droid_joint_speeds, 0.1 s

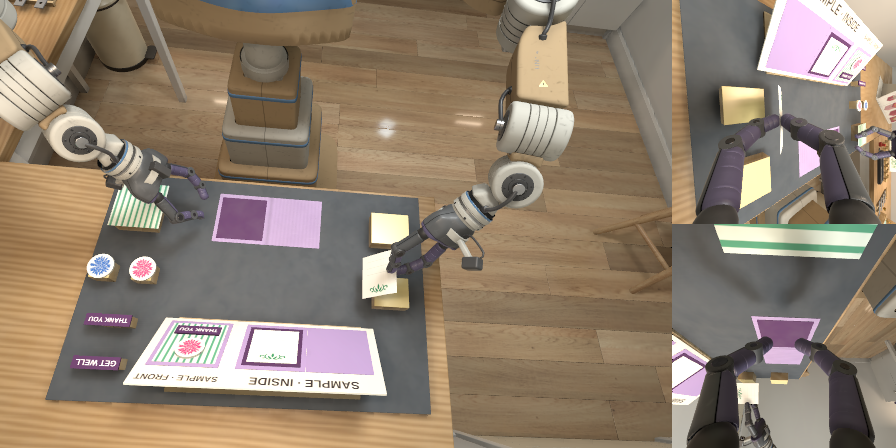R joints 84 20 -84 71 -66 12 -38, 472 -64 72, 0 53 -85, -100 0 0, 25, tips 0 -21 146, 0 20 146. L joints 96 44 -107 59 -40 34 -141, 591 306 123, 38 -57 -73, 0 -79 62, 0, tips 0 3 145, 0 -11 145. Torso joints 462. Base. Camera 779 151 718, -40 7 -91, -4 99 10

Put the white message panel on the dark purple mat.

[0.00, 0.00, 0.00, 0.00, 0.00, 0.00, 0.00, 0.80, 0.000, 0.000, 0.000, 0.000, 0.000, 0.000, -0.10, 0.21, 0.30, 1.09, 0.04, -0.81, 0.49, 1.00, 0.000, 0.000, 0.000, 0.000, 0.000, 0.000, 0.000, 0.000, 0.000, 0.00]
